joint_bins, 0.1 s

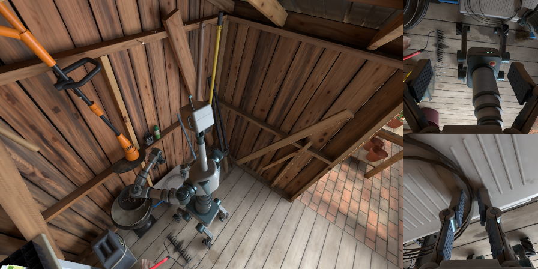R joints 35 19 -65 56 37 -55 69, 414 -175 313, 0 0 -100, -49 -87 0, 19. L joints 95 34 -67 115 -86 109 -99, 439 109 903, -1 0 -100, 0 -100 0, 96. Torso joints 206. Base. Camera -278 591 2241, 36 -57 -74, -81 -58 6

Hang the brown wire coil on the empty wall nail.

128 128 128 129 127 128 129 0 128 128 128 128 128 128 128 255 128 128 128 128
